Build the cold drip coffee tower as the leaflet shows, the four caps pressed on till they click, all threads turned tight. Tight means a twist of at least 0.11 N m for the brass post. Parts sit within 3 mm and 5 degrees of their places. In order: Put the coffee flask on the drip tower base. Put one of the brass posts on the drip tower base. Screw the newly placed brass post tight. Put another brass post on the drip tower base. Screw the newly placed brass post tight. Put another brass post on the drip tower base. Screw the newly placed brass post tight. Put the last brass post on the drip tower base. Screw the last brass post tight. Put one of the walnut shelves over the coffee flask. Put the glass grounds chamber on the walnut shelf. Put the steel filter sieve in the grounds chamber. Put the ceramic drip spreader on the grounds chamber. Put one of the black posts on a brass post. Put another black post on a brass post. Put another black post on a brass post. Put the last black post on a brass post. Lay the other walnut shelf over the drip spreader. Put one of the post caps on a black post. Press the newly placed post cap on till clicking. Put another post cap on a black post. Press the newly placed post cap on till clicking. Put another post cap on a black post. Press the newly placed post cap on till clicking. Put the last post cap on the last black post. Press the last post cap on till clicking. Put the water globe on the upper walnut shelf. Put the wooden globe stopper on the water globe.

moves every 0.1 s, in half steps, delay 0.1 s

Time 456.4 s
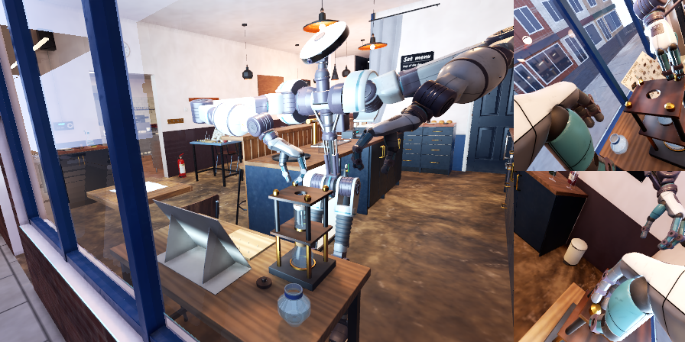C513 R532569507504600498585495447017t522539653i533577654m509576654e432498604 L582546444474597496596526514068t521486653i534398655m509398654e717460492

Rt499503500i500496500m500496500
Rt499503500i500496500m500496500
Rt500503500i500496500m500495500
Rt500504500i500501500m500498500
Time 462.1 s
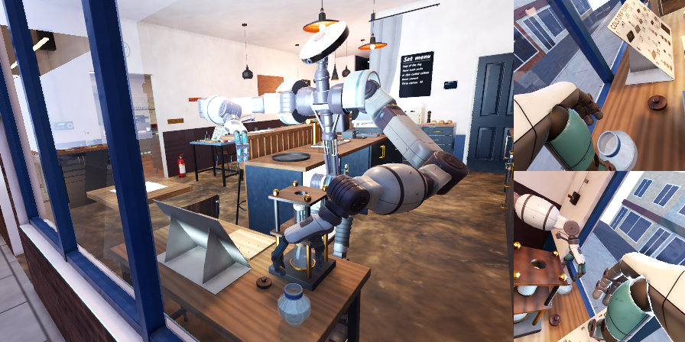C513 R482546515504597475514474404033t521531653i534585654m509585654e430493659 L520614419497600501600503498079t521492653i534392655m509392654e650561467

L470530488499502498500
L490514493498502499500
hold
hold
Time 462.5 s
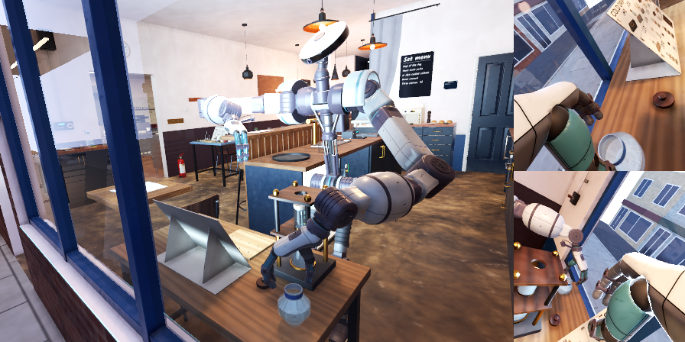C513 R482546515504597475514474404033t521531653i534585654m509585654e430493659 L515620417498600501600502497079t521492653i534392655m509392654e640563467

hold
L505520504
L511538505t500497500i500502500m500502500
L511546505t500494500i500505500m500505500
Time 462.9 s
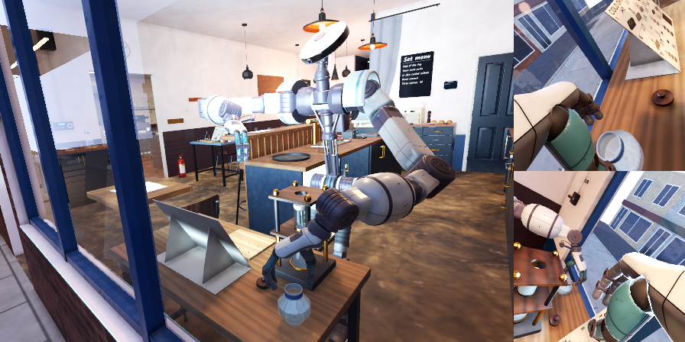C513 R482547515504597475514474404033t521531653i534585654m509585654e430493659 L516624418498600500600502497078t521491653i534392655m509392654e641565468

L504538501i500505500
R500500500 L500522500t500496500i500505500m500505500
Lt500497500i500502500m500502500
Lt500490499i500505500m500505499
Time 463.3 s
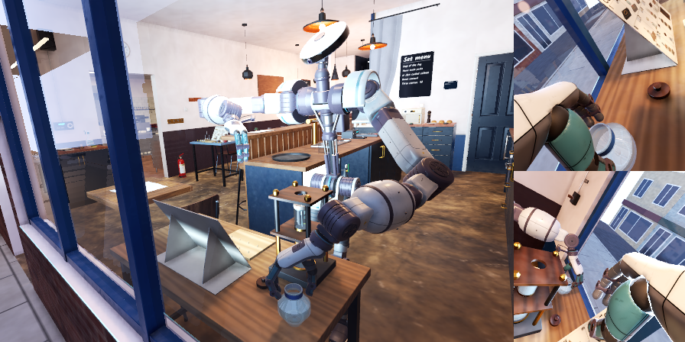C513 R482546515504597475514474404033t521531653i534585654m509585654e430493659 L517629418498600500600502497068t521486653i534398655m509398655e641567469

Lt500499500i500503500m500502500
Lt500498500i500505500m500505500
Lt500497500i500505500m500504500
Lt500496500i500505500m500505500
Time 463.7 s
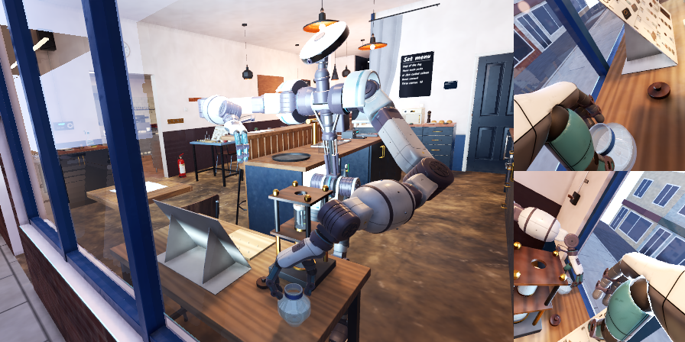C513 R482547515504597475514474404033t521531653i534585654m509585654e430493659 L517629418498600500600502497059t521482653i534403655m509402654e641567469

Lt500496500i500505500m500505500
Lt500497500i500505500m500504500
Lt500497500i500505500m501505500
Lt500496500i500505500m501504500
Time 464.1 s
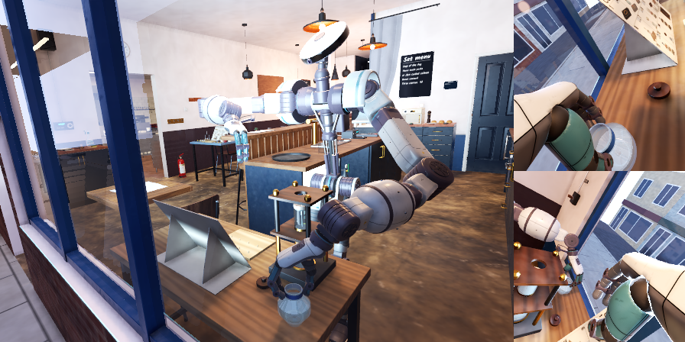C513 R482547515504597475514474404033t521531653i534585654m509585654e430493659 L517629418498600500600502497049t521477653i534409655m509408654e641567469

Lt500501500i500499500m500504500
Lt500495499i500503499m500502499
Lt501484497i499508498m499506498
Lt502473494i499514497m499511496
Lt503471493i498515497m499512496
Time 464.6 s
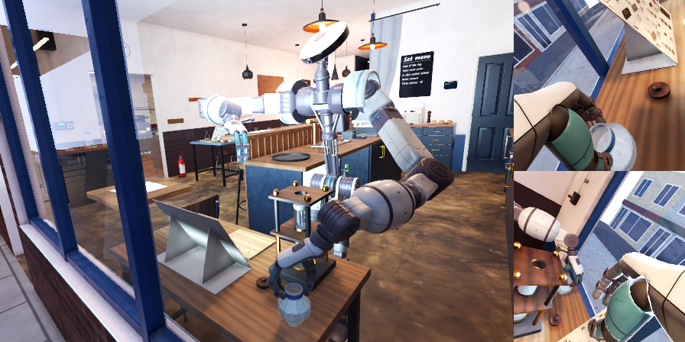C513 R482547515504597475514474404033t521531653i534585654m509585654e430493659 L517629418498600500600502497044t521476653i534410654m509411654e641567469

Lt503471493i498516497m500513496
hold
Lt502472493
L500500500
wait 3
L500472500
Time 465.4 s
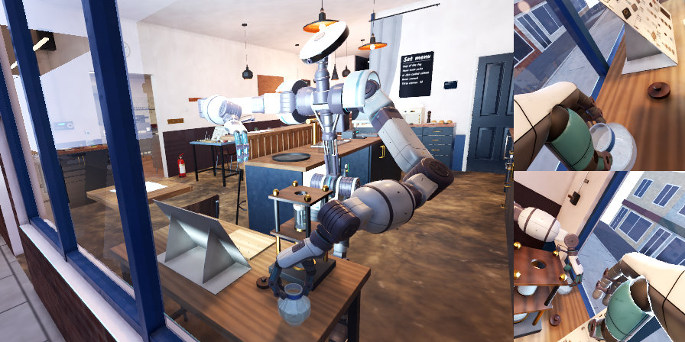C513 R482546515504597475514474404033t521531653i534585654m509585654e430493659 L517629418498600500600502497043t522475653i534411655m509411654e641567469

L500442500
L500414500
L501402502
L502394507
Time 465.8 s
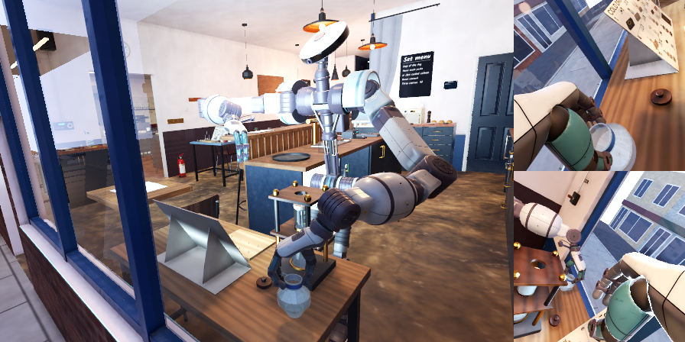C513 R482546515504597475514474404033t521531653i534585654m509585654e430493659 L517615418498600500600502497043t521475653i534411655m509411654e643562466

L505394512e515460477
L505398520500504500500e515460477
L508398525
L509402534502504499500
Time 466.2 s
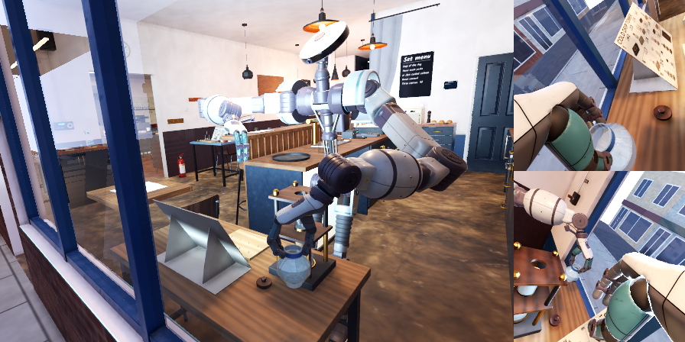C513 R482546515504597475514474404033t521531653i534585654m509585654e431493659 L517595420498600499600502496043t521475653i534411655m509411654e646555463

L512402541502506499500
L512404547502508501500
L513408549500508500500
L513408549501508498500
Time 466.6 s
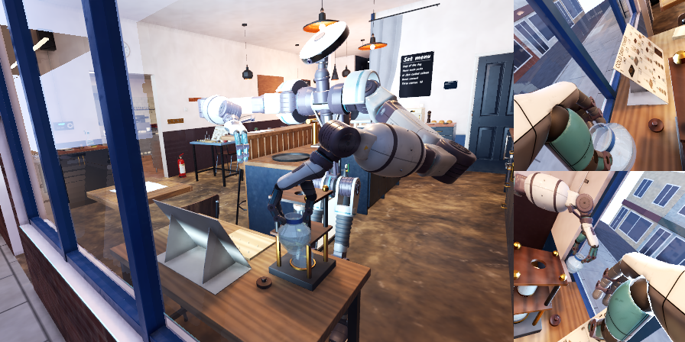C513 R482547515504597475514474404033t521531653i534585654m509585654e430493659 L520574429498600500600502492043t521475653i534411655m509411654e649549459

L513408549502508499500
L513408549502508499500
L514410554502508499500
L517418565502508501500
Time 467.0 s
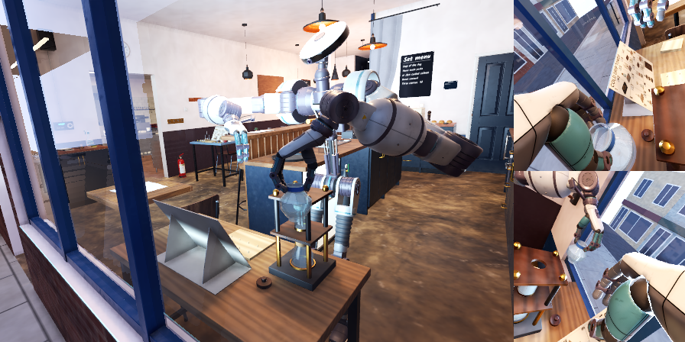C513 R482547515504597475514474404033t521531653i534585654m509585654e430493659 L523554439498600500599502486043t521475653i534411655m509411654e650542456

L521432574502510501500
L524452586500512500500
L525474596501514498500
L526494601502516499500
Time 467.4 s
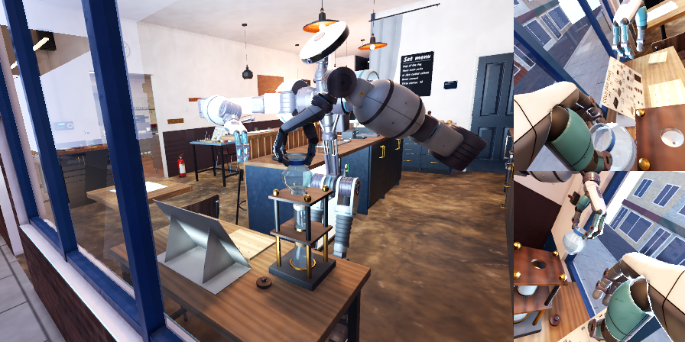C513 R482547515504597475514474404033t521531653i534585654m509585654e430493659 L527539455498600499598502479043t521475653i534411655m509411654e652538455

L525504596502514499500
L520514578502512499500
L514520556502508499500
L508526531502504501500
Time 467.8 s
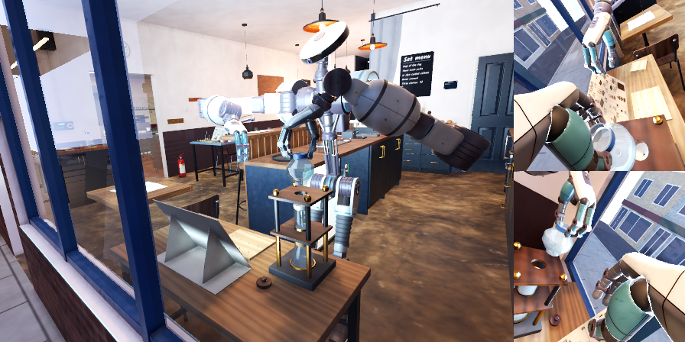C513 R482546515504597475514474404033t521531653i534585654m509585654e430493659 L533539475498600499595501469043t521475653i534411655m509411654e656539456

L502526515502502501500
L500528506
L499524502502502501500
L500514500
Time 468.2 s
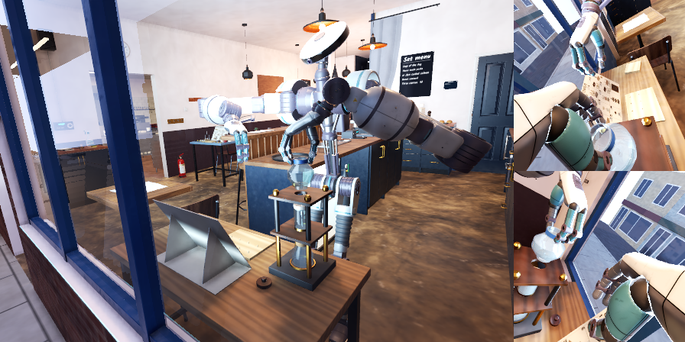C513 R482547515504597475514474404033t521531653i534585654m509585654e430493659 L534545480498600500595502467043t521475653i534411655m509411654e658541458

hold
hold
L500500500
L499500502
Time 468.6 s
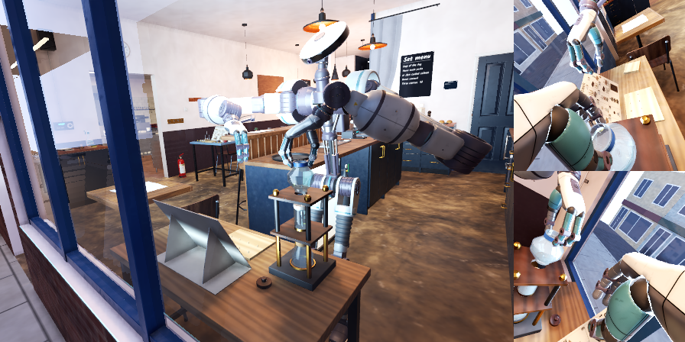C513 R482546515504597475514474404033t521531653i534585654m509585654e430493659 L534547480498600501594502467043t521475653i534411655m509411654e659542459

L500500506
L501502511
L503502513
L501502513
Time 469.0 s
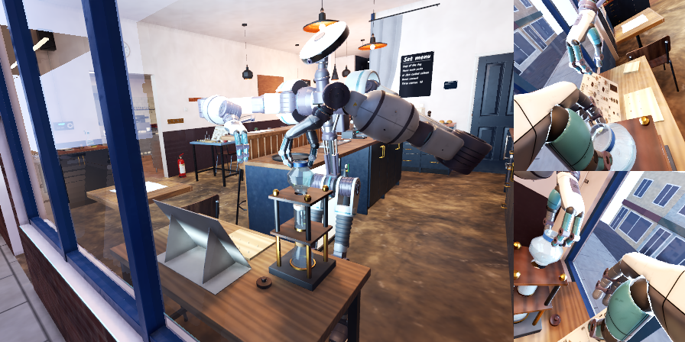C513 R482547515504597475514474404033t521531653i534585654m509585654e430493659 L534548481498600501594502467043t521475653i534411655m509411654e659542459

L500500506
hold
hold
L500504500
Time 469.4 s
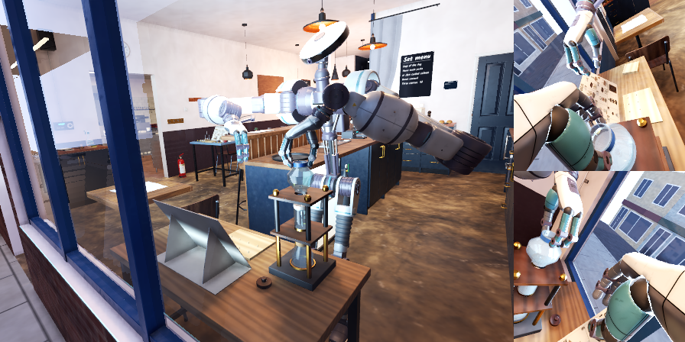C513 R482547515504597475514474404033t521531653i534585654m509585654e430493659 L534548483498600501594502467043t521475653i534411655m509411654e659543459

L501508498
L501508498
L500508500
L499508502
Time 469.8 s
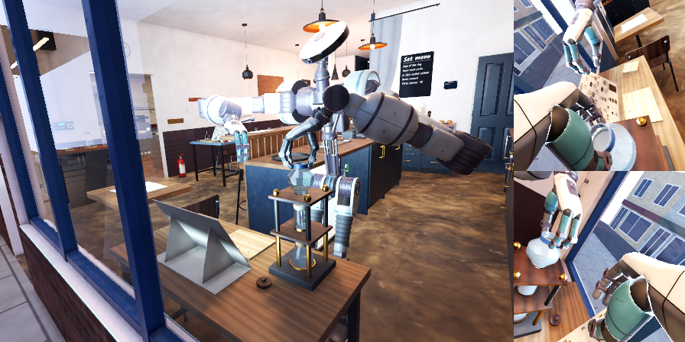C513 R482547515504597475514474404033t521531653i534585654m509585654e430493659 L534550483498600501594502467043t521475653i534411655m509411654e660543459

L500508500
hold
hold
hold
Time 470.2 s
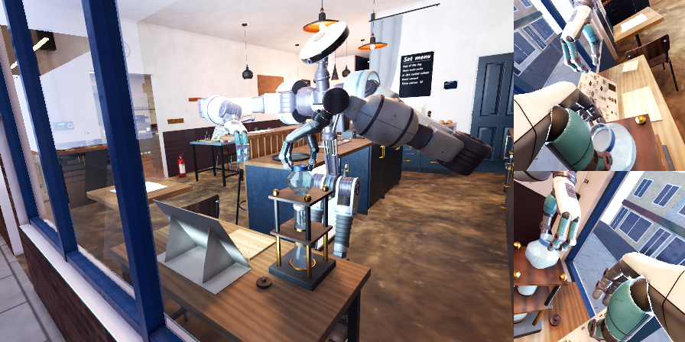C513 R482547515504597475514474404033t521531653i534585654m509585654e430493659 L534551483498600501594502467043t521475653i534411655m509411654e661544460

R504522487t500495500i500504500m500505500 L499508502
R507546473502498501500t500492500i500508500m500508500 L499516502t502478496i498512498m500509498
R511570461506494502500t500489500i500511500m500511500 L500514500t501493499i499504499m500503499
R511578453506494502500t500489500i500511500m500511500 Lt500501500i500499500m500499500
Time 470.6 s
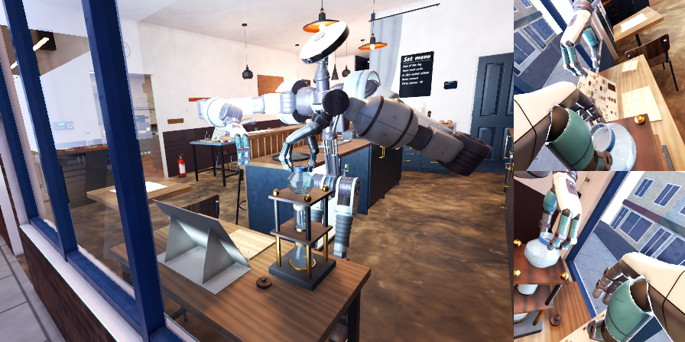C513 R483551513504597475515475404041t521527653i534589654m509589654e430495655 L534553483498600501594502467043t521475653i534411655m509411654e661544460

R512586449506494502500t500488500i500511500m500511500e493530428 L501502498
R512586449506492502500t500488500i500511500m500511500 Li500499500m500499500
R514586450506492502500t501490500i500509500m500509500 Lt501500500i500499500
R513586452505494504500m500506500 L500498500t500502500i500497500m500497500
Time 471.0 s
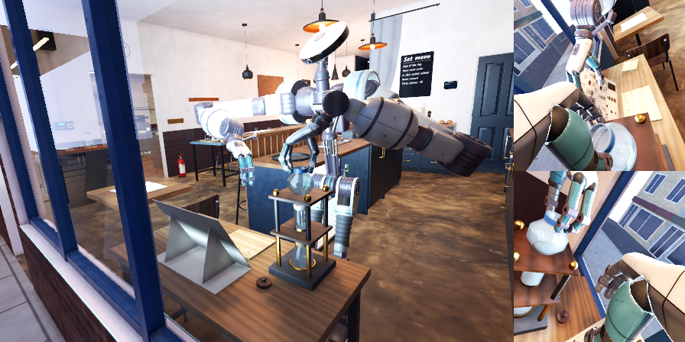C513 R485570502504598481520480404070t521513653i534603654m509603654e428502639 L534554483498600501594502467047t521477653i534409655m509410654e661544460

R513586452505494504500e507536429 L500476500t500507500i500492500m500493500
R514586450504494501500e510532428 L503452497t500510500i500490500m500489500
R512584449504494501500 L509438482t500509500i500491500m500490500
R513588452506494502500 L518442464501500502500
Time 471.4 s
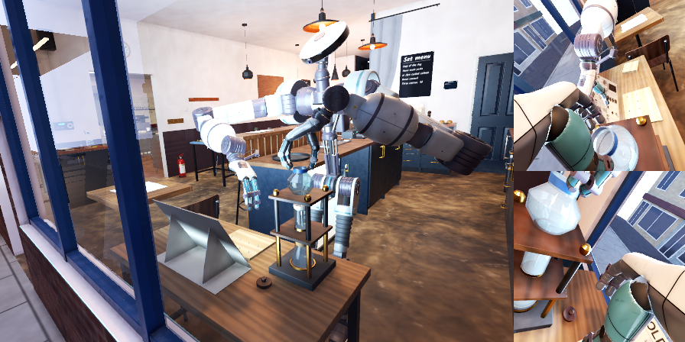C513 R488588491504599485525485404081t522507653i534609654m509609654e429509623 L534548482498600500594502467060t521483653i534401655m509403654e660542459

R514586450505494504500 L529456440502502507500
R514586450505492504500 L541478420504502509500
R516586450505492504500e525532426 L545494411506502510500
R514584448505494504500e529530425 L546496409504502509500
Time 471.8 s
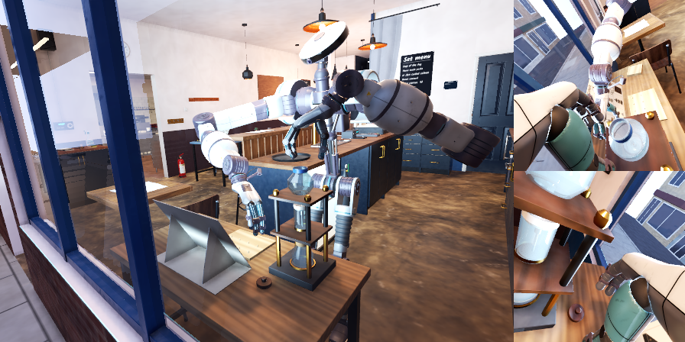C513 R491608481503600491531490405081t522507653i534609654m509609654e433518607 L540539470494600502594506466071t521488653i534397655m509397654e667537459

R512586449503494503500e533532424 L544498410504502507500
R511588451504494501500 L542498410502500507500
R511584453506494502500 L542500410502500509500
R510574455505494504500 L544498410504502509500
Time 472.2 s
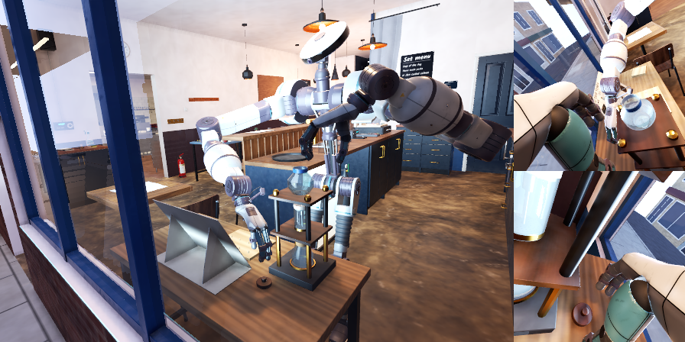C513 R494627470502600495536495407081t522507653i534609654m509609654e440524590 L549538450487599505593514465071t521488653i534397655m509397654e677533462

R510558465 L545498411504502507500
R508542477501498502500 L544498410502500507500e512490503
R501518490 L541498418502502507500
R499504498 L537496425502502507500
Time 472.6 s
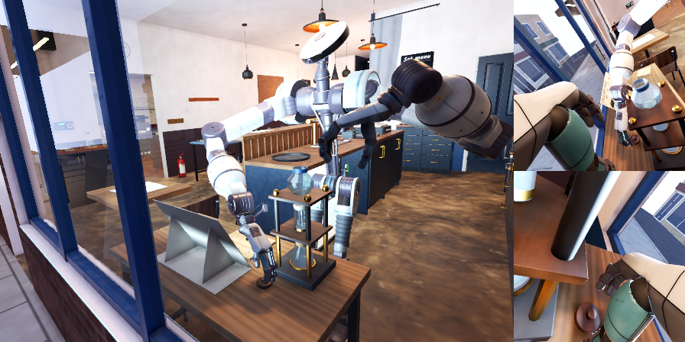C513 R496641462501600499539499408081t522507653i534609654m509609654e448530578 L560538428480598508591522465071t521488653i534397655m509397654e682532464

L527500441501500504500
L518500459499500502500
L510498480
L504500495500500500500
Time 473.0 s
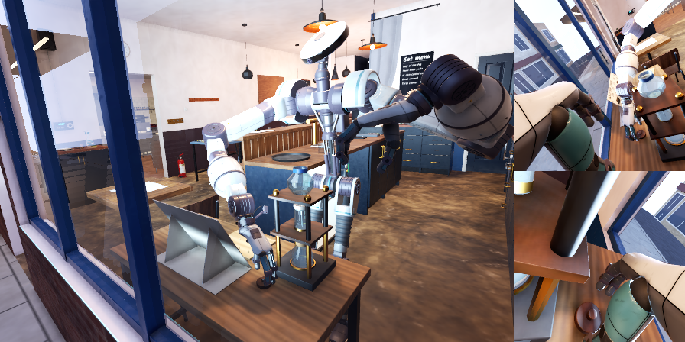C513 R496641462500600498539498408081t522507653i534609654m509609654e448530578 L565537417476597510590526464071t521488653i534397655m509397654e680532464

hold
hold
R501520504
R502538507t500504500i500497500m500498500
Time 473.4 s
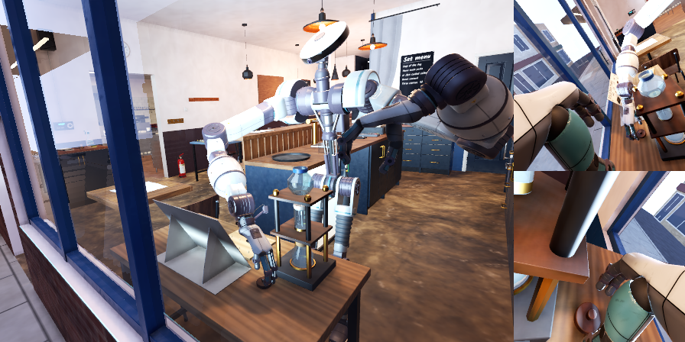C513 R496641462501600498539498408081t522507653i534609654m509609654e448530578 L565537417476596510590526464071t521488653i534397655m509397654e680532464

R503546505t500507500i500494500m500495500e510522493
R500534500
R500520500m500495500
R500508500t500504500i500498500m500499500
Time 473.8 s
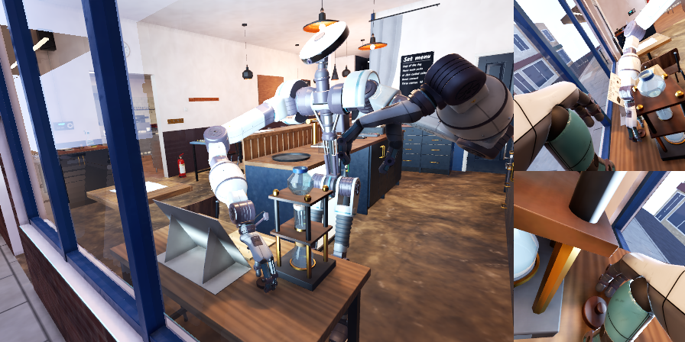C513 R497649463501600498539498408071t522513653i534604654m509605654e450535577 L565537417476597510590526464071t521488653i534397655m509397654e680532463

Rt500508500i500495500m500497500
Rt499501500i500498500m500498500
Rt500503500i500496500m500495500
Rt500504500i500495500m500495500
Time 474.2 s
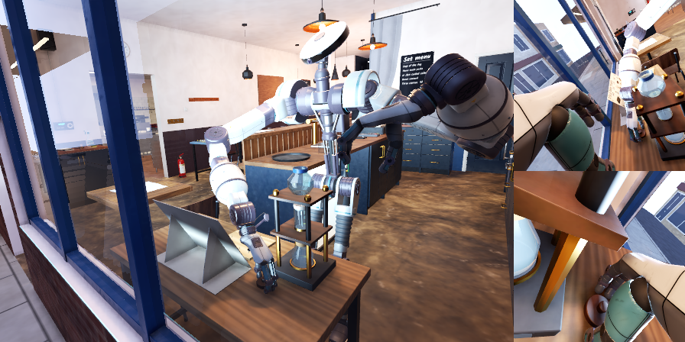C513 R497650463500600499539499408063t522517653i534600654m509602654e451535577 L565537417476597510590526464071t521488653i534397655m509397654e680532463

Rm500495500
Ri500496500m500495500
Rt500504500i500496500m500495500
Rt500504500i500496500m500495500
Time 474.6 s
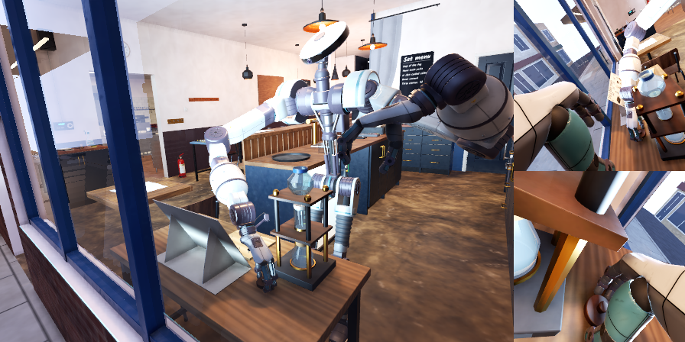C513 R497650463500600499539499408056t522519653i534595654m509596654e451535577 L565537417476597510590526464071t521488653i534397655m509397654e680532463

Rt500504500i500496500m500495500
Rt500505500i500496500m500495500
Rt499500500i500496500m501500500
Rt500503500i500501500m500499500
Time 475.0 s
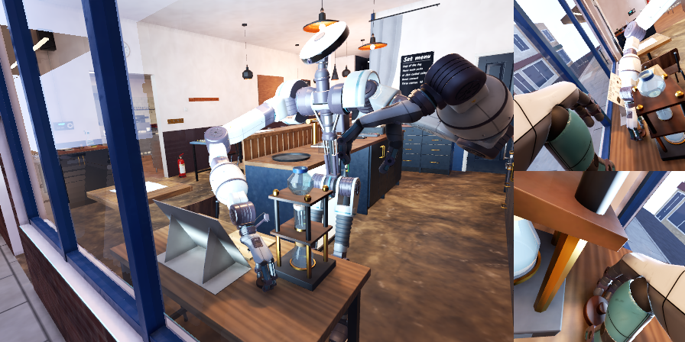C513 R497650463500600499539499408050t521520653i534590654m509590655e451535577 L565537417476597510590526464071t521488653i534397655m509397654e680532463

Rt500509499i499499500m500497499
Rt501515498i499496499m499494498
Rt501515498i499494499m500493498
Rt501515498i500493499m500492498
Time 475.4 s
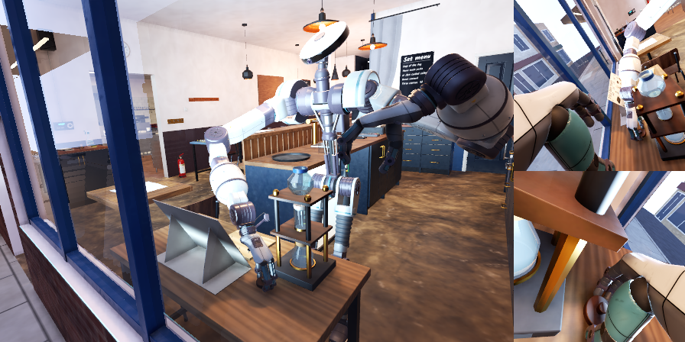C513 R497650463500600499539499408048t521521653i533590654m509590654e451535577 L565537417476597510590526464071t521488653i534397655m509397654e680532463

hold
hold
hold
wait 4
R498474499
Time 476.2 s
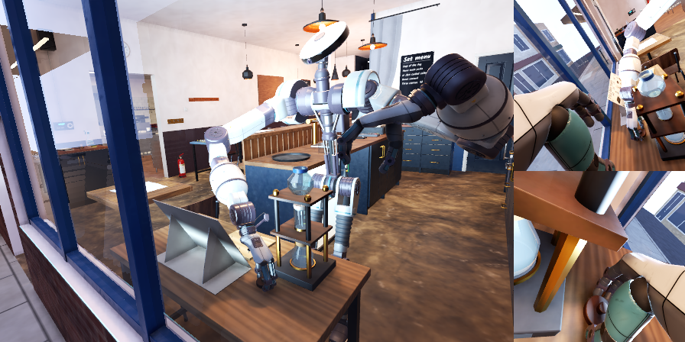C513 R497650463500600499539499408047t521521653i534589654m509590654e451535577 L565537417476597510590526464071t521488653i534397655m509397654e680532463

R498442499
R498412499e473448513
R501400502e473438513
R500392500e473436513
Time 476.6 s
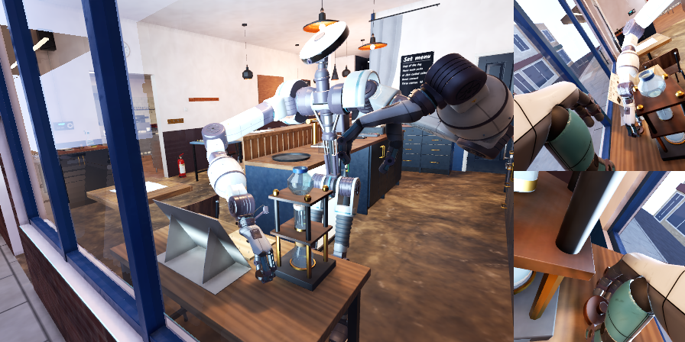C513 R496639463500600498539498408047t522521653i534589654m509590654e447529579 L565537417476597510590526464071t521488653i534397655m509397654e680532463

R502392499e476436512
R502394501e478438513
R500392500e480436513
R500390500e484436512
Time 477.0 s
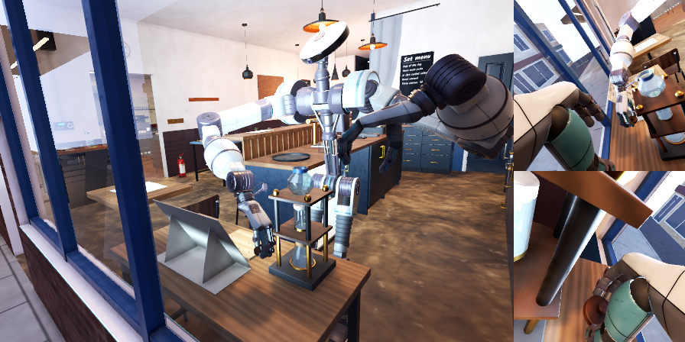C513 R496616463500600498539498408047t522522653i534589654m509590654e442515583 L565537417476597510590526464071t521488653i534397655m509397654e680532463

R502390501e487438511
R506390502e489438511
R509394505e490440512
R517394507501502498500e492440512
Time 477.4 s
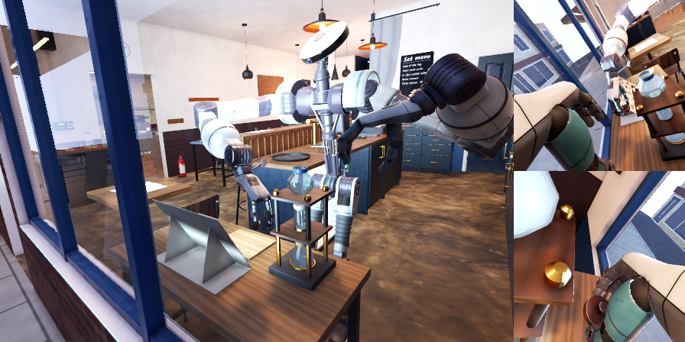C513 R497592463500600498539498408047t522522653i534589654m509590654e438502586 L565537417476597510590526464071t521488653i534397655m509397654e680532463

R524396511501504498500e495440511
R533400517502506501500e495442509
R540402521502506501500e498442508
R546406523501506498500e500444508
